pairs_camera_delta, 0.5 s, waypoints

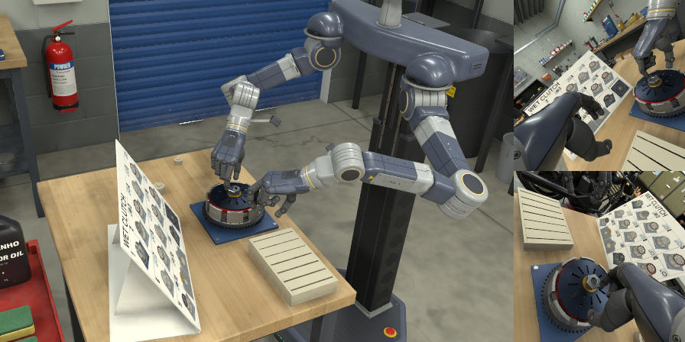R -70 28 1561, -6 85 53, -36 47 -80, 27, tips 15 18 124, 14 76 125, 7 44 74, -10 40 66, -21 39 60. L 24 87 1342, -35 76 54, 92 40 4, 45, tips 15 -17 124, 24 -77 126, 6 -77 125, -10 -40 66, -22 -39 59. Base. Camera 950, 5 -85 -53

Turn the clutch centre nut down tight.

R: position x=+31 y=+1 z=+3 rotation rx=+0.1 ry=-0.1 rz=-0.3 grip=-4 thumb thumb_x=-1 thumb_y=+0 thumb_z=+0 index index_x=+2 index_y=-6 index_z=+0 middle middle_x=+0 middle_y=+0 middle_z=+0 ring ring_x=+0 ring_y=+0 ring_z=-1 little little_x=+0 little_y=+0 little_z=+0 | L: position x=+0 y=-1 z=+0 grip=+1 thumb thumb_x=+0 thumb_y=+0 thumb_z=+0 index index_x=+0 index_y=+0 index_z=+0 middle middle_x=+0 middle_y=+0 middle_z=+0 ring ring_x=+0 ring_y=+0 ring_z=+0 little little_x=+0 little_y=+0 little_z=+0 | base forward=+0 left=+0 turn_left=+0.0
